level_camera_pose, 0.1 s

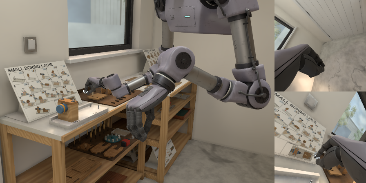R -273 375 1411, -47 81 36, -52 -58 62, 0, tips 15 38 124, 21 55 125, 5 45 64, -12 43 57, -28 40 52. L 24 280 620, 8 99 -15, 96 -4 28, 0, tips 15 -41 124, 21 -51 125, 5 -50 125, -11 -51 122, -29 -52 109. Base. Camera 493, 1 25 97, 100 -4 0
R432594603453581536448442562000t500500500i500500500m500500500r500500500l500500500 L506570405508599485596496528000t500500500i500500500m500500500r500500500l500500500 B500500500

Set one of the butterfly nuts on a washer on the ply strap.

R427590591447572545441431542000t502508497i500492497 Lt500497498i500503499m500501500
